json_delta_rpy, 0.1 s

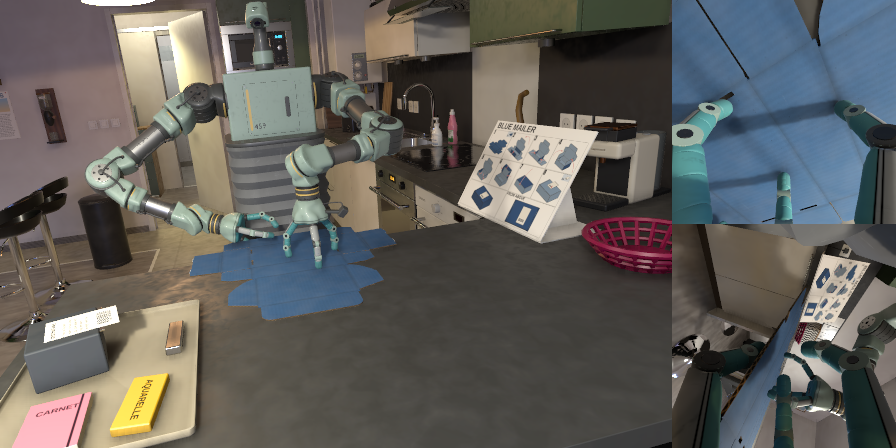R 297 -67 20, 32 92 -24, 31 14 94, 44, tips 0 -30 146, 26 15 147, -26 15 147. L 501 24 16, 0 0 -100, 100 -1 0, 124, tips 0 70 147, 62 -35 146, -60 -35 147. Base. Camera 1639 -141 451, -94 19 -30, 22 97 -9

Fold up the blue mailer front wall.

{"right": {"position": {"x": 0.3, "y": 0.1, "z": 0.9}}, "left": {"grip": 0.87}}
